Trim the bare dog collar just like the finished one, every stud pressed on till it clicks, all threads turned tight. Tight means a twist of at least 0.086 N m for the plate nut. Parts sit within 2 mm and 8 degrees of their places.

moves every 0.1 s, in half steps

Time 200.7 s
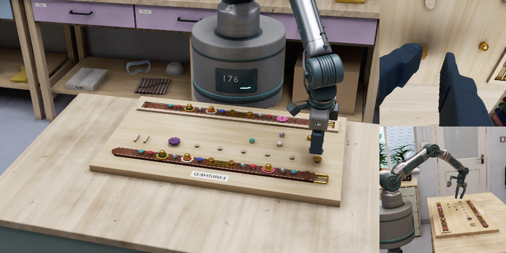C531 R580703568507596527526472592028e558588629

R506506476499500498500
R503504487502500499500
R501502496
R500500500
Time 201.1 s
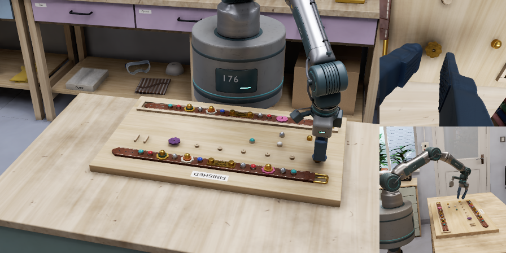C531 R582704564507596528526471592028e559594627

hold
hold
R494508508
R490518515
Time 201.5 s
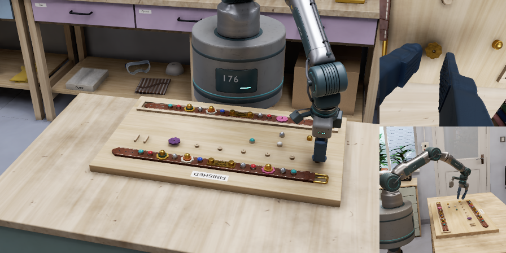C531 R581706565507596528526471592028e559594627

R490526515
R492524510
R497520505
R499514502
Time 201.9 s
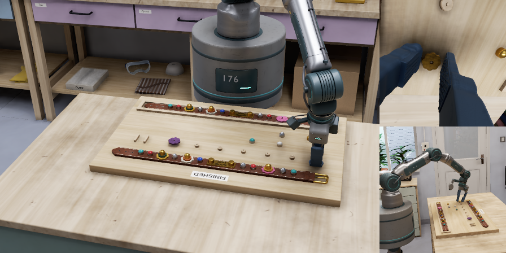C531 R580711566507596528526471592028e558595626

R498506501
hold
hold
R499496502499502498492
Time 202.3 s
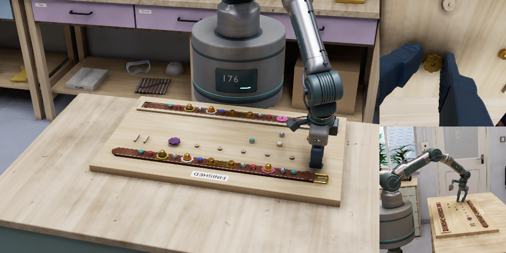C531 R580711566507596528526471592028e558596626

hold
hold
hold
hold
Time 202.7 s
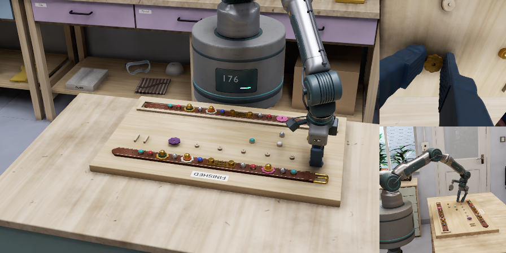C531 R580711566508596528527471592023e558596626

R499490502498500501496
R497482503
R497468505
R497462511
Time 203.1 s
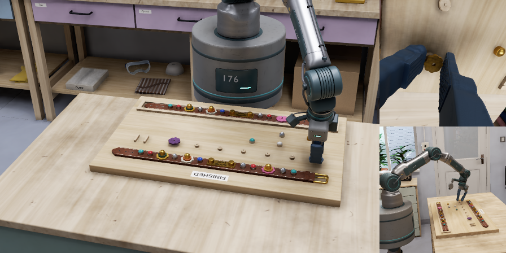C531 R580708566508596527527472592022e558593627

R494462522
R490468538
R485474558
R479482574
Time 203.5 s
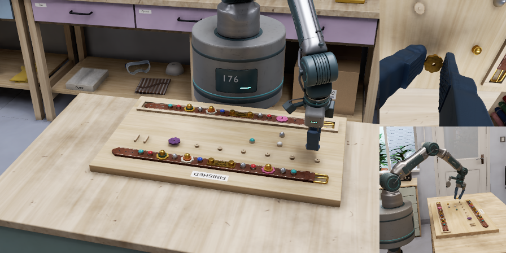C531 R578702575508596526527472592022e557584631

R475490588
R474496594
R476498598502498501500
R474498601
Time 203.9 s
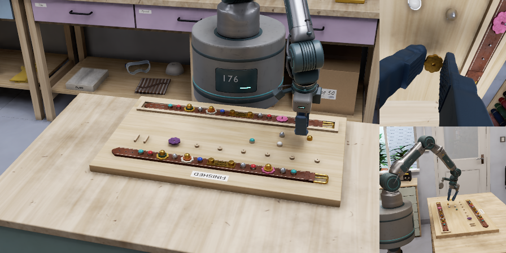C531 R573702593508596527526472592022e555571639

R473496599
R475498598
R476500587
R479504576
